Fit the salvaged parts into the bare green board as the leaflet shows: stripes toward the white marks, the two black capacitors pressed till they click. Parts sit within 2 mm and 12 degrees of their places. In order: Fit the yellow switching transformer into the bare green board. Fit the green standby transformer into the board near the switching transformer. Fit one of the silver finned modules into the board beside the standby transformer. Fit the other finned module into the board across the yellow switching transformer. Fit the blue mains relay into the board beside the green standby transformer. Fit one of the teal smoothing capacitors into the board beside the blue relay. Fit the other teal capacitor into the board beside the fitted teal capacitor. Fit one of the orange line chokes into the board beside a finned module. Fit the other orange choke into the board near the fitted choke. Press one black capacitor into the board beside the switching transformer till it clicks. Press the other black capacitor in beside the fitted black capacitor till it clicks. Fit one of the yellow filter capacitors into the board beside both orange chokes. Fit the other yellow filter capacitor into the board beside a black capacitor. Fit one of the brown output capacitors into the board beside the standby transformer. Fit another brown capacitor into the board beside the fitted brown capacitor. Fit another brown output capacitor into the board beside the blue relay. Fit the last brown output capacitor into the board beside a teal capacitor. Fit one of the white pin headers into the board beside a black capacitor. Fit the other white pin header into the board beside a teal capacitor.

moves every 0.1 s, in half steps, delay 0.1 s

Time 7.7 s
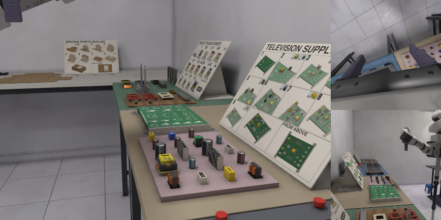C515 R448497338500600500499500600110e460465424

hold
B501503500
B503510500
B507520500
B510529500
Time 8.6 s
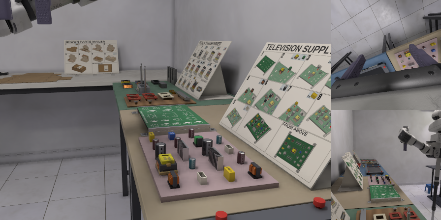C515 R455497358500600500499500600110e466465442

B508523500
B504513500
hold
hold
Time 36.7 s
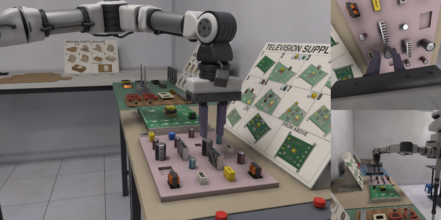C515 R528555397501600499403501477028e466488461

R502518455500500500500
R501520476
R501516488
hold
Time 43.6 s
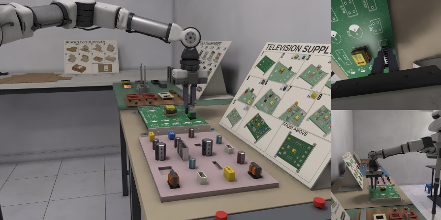C515 R522559487502600499597498523022e434482486

R500502500
hold
hold
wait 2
R499490496
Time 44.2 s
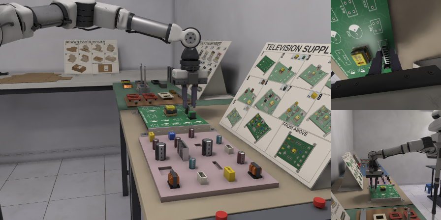C515 R522559487502600499597499523020e434482486

R499478487500500500506
R496472464
R493478439
R488486407
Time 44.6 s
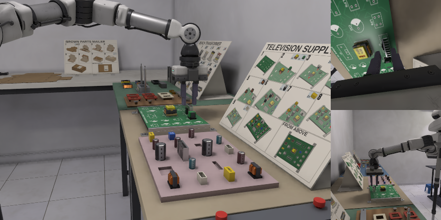C515 R521555478502600499597499523026e433478486

R487494384
R485498369
R483500367
R483498367
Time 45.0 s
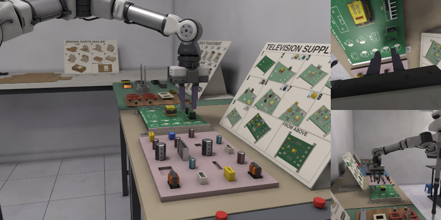C515 R518555456501600500597499523026e436473483

R484498365
R484498365
R483500367
R486500374e547494464
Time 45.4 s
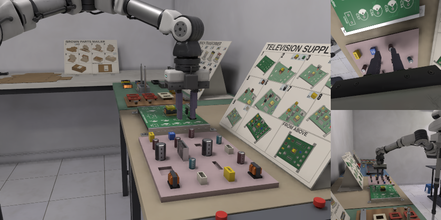C515 R515555429501600499597499523026e444469476

R486500382e548498462
R486500398
R489500415
R491510439
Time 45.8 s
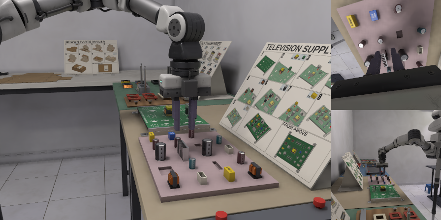C515 R512555408500600499597500523026e453468469

R495520458
R497522479
R500516490
hold
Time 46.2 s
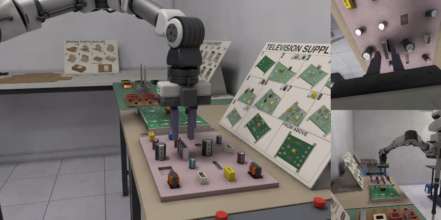C515 R511558402500600499597500523026e457470466

hold
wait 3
R500504500500502500500
R498510500
R498516500
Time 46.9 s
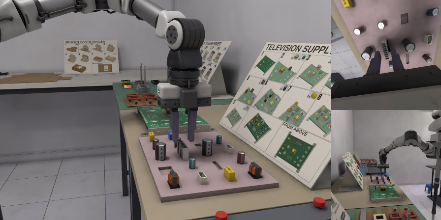C515 R512559402500600499597500522026e457470466

R500518500500500498500
R500516500
R500510500
hold
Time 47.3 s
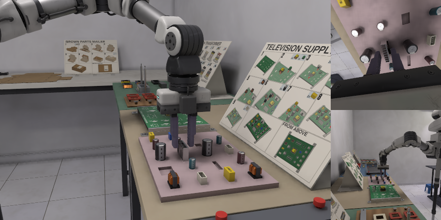C515 R511562402501600499597499522026e457472466

R500502500
R500502500500500500474
hold
hold
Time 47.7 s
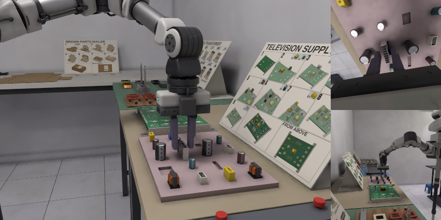C515 R511563402501600499597499522026e458472466

hold
hold
hold
hold
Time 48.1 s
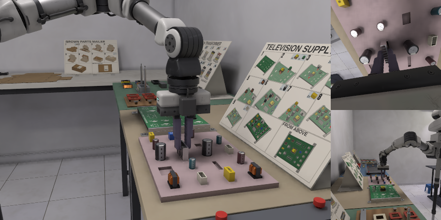C515 R512563402501600499597499522012e458472466

hold
R500488500
R500472500
R500448502
R499432506e480486514
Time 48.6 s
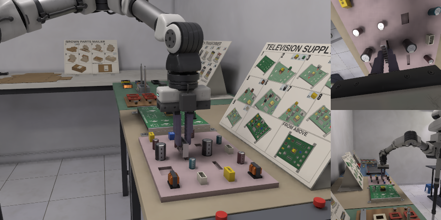C515 R511558402501600499597499522012e456469466

R495436523e473504529
R487456546e460506540
R480480578
R472492602
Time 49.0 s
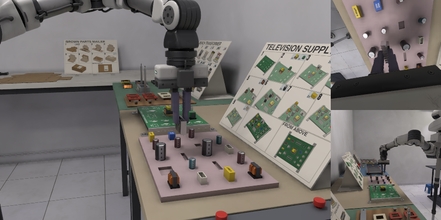C515 R509548410501600499598499522012e448469473

R466498621
R462498629
R464500631
R464500631e406510544
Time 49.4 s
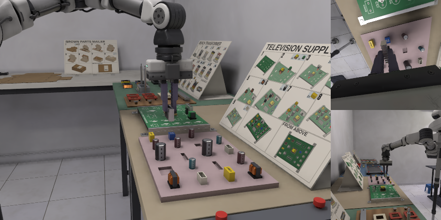C515 R502548435502600499598499522012e429468484

R462502631
R462502629
R464500623
R468500612500498500500
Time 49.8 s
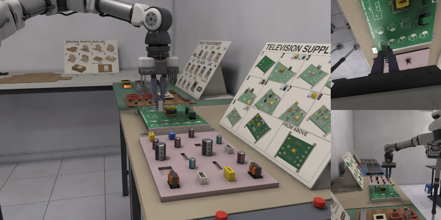C515 R495548461502600499598499522012e412470491

R472502594
R479506575
R486516554
R492528535
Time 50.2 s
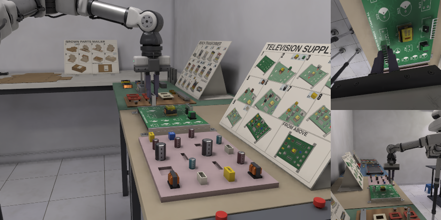C515 R490549477502600499597498523012e403472493

R496538518
R498540508
R500530500
R500518500
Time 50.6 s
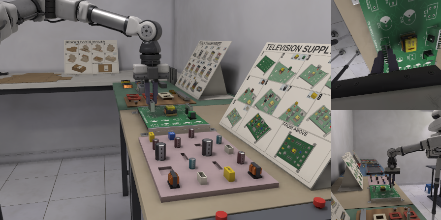C515 R490556479502600499597498523012e403476494

hold
hold
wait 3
R498502498
R498506498
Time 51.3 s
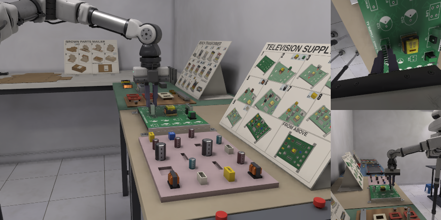C515 R490557479502600499597498523012e403476494

R498508498500500502500
R500506500
R500506500
R500506500
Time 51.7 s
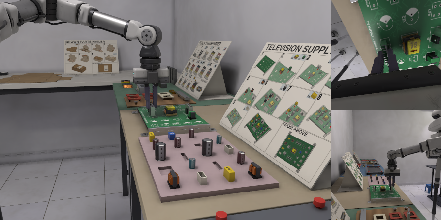C515 R489558479501600499597499523012e404477494

R498508500
R500510500
hold
hold
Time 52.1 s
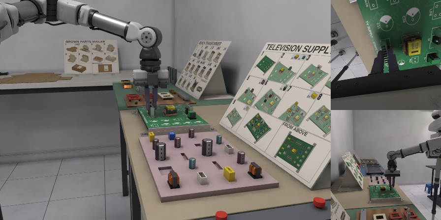C515 R489560479501600499597499523012e404477494

R500502500500500500510
R500502500500500500508
hold
hold
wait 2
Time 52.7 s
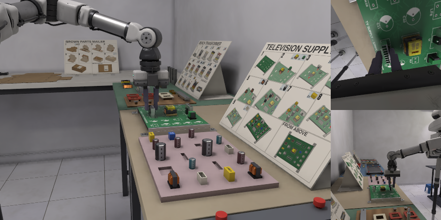C515 R489560479501600499597499523020e404477494

R500502500
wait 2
R501490496e498498500
R505476489500500500509e500494498
R511470470
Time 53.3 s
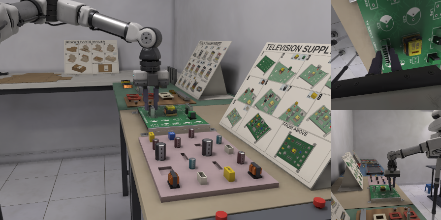C515 R489559478501600499597499523020e404477494

R519474445
R530486413
R538494390
R543498376
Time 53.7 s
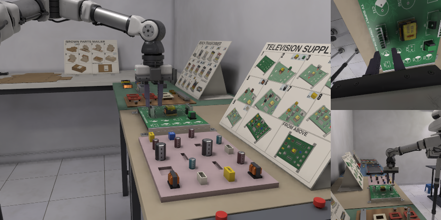C515 R494555466501600499597499523029e413474492

R543500376
R538500386
R533502401
R526506424
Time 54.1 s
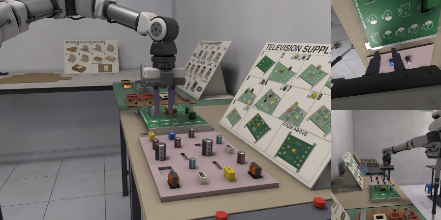C515 R502555442501600499597499523029e429473486

R519512443
R512524464
R507532479
R502530492
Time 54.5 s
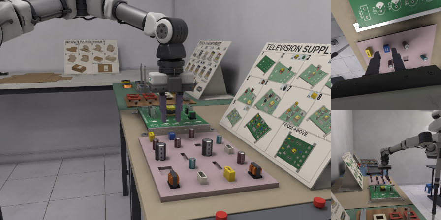C515 R506558432501600499597500523029e437475483

R500518498
R500508500
hold
hold
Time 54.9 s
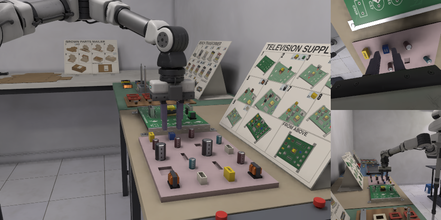C515 R506561431501600499597499523029e437476483

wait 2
R500506500500502500500
R500514502
R500522502
R500524500
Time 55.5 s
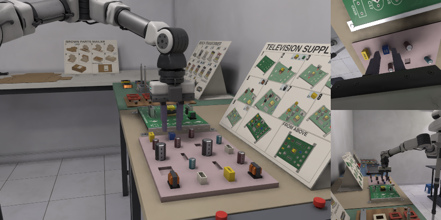C515 R506563431501600499598499522029e438478483

R500520500
R500514500
hold
hold
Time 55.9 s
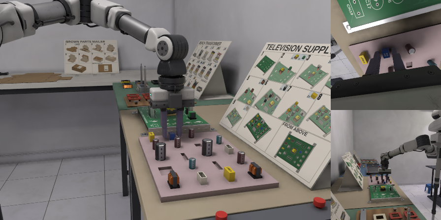C515 R506567431501600499597499522029e439479483

hold
R500500500502500500471
hold
hold
hold
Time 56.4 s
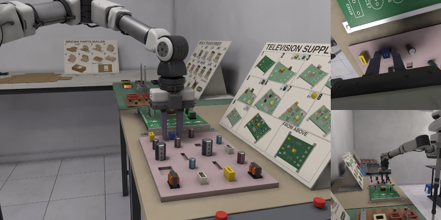C515 R506567431501600500598499522026e439479483

hold
hold
hold
hold
R500490500
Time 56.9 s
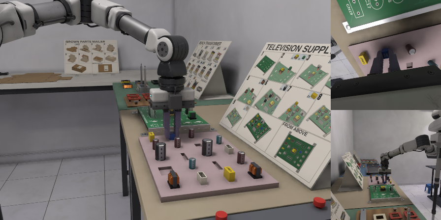C515 R506567431501600500597499522015e439479483

R500476500500502500500e490498506
R502450502500508500500e487484503
R501434506498520500500
R503436513500542500500
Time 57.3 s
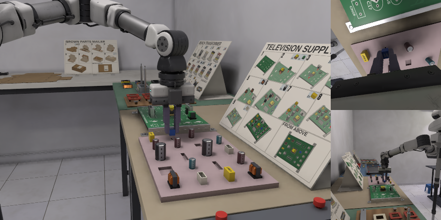C515 R506560431501600500598499519015e437476484

R504454519500566500500
R505476530500588502500
R507490543500600502500
R508498553500606500500
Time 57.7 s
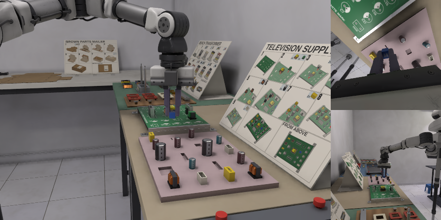C515 R506552436500600499595499470015e433476485

R511502558500608498500e477532519
R510502564500608498500e475532519
R510502564500608500500e478528515
R510500564500608500500e481522512
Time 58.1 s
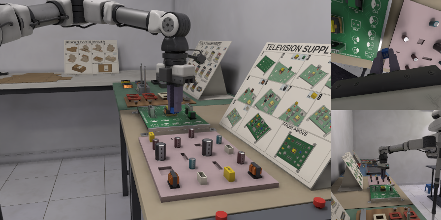C515 R509552448501600499550499414015e428482489

R510500562500608500500e488524509
R509500558500608500500e490522508
R509502551500608498500e492522506
R509502543500610498500
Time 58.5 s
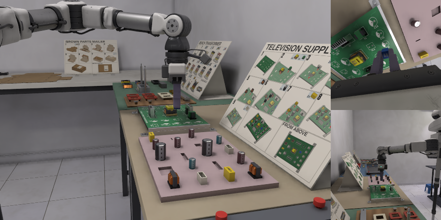C515 R510552460501600499478499402015e426486491

R506502538500608498500
R505502532502602500500
R502504525502594500500
R503516515500578500500
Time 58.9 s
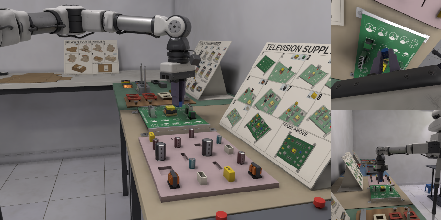C515 R512552467501600499419501441015e425489491

R502530511500560500500
R501540506500538500500
R502540502500522498500
R500528500
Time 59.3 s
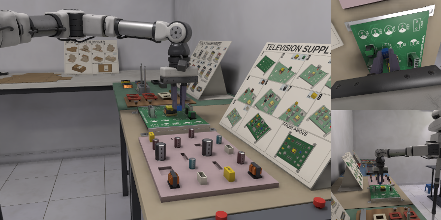C515 R512558469501600499403501475015e425493492

R500516500
hold
hold
R500500500
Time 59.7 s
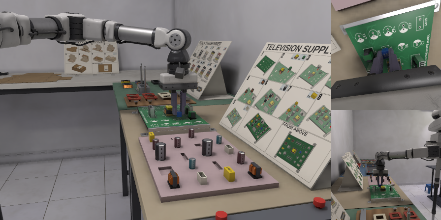C515 R512561469502600499403502477015e425494492

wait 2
R500504500500500502500
R498506500
R498508500
R500508502
R500510500
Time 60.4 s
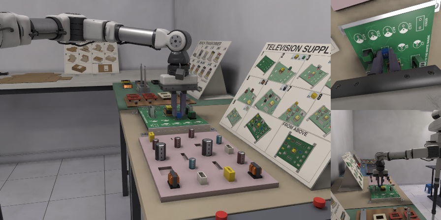C515 R512562469501600499403501477015e425495492

R500510500
hold
R500502500
hold
